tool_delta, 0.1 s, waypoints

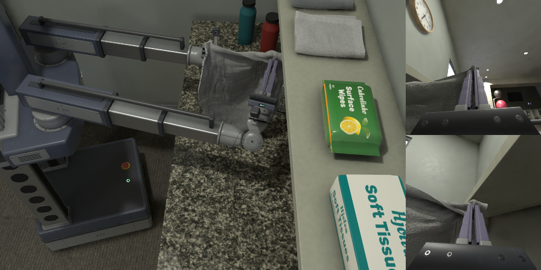R 199 784 850, 25 -66 71, 94 0 -33, 4. L 13 758 899, -12 -77 -63, -98 0 18, 4. Camera 1174, -1 80 60, 100 1 0

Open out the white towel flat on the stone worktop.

R504499503500503500501 L503501504500504500500
